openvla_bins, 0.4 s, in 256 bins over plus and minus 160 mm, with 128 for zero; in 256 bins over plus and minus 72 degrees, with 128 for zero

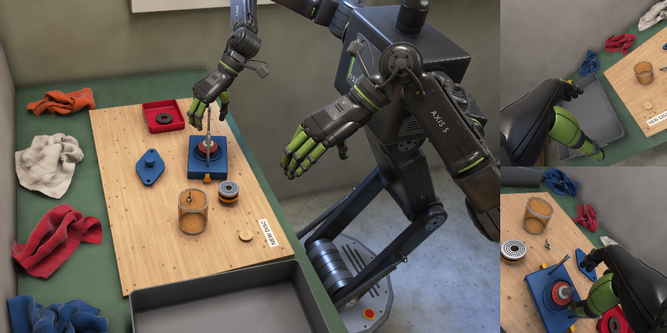R -107 -123 1255, -12 76 64, -77 33 -54, 62, tips 15 8 125, 23 85 125, 6 85 125, -10 40 66, -21 39 59. L 119 -13 857, -9 74 67, 94 -17 31, 96, tips 15 12 123, 21 -106 124, 4 -106 125, -13 -107 122, -28 -104 102. Base. Camera 926, 9 -74 -67

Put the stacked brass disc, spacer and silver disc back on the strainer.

142 123 91 129 129 128 164 128 128 128 128 128 128 128 128 128 128 128 128 128 128 128 128 128 128 128 128 128 255 128 128 128 128 128 128 128 128 128 128 128 128 128 128 128 128 128 128
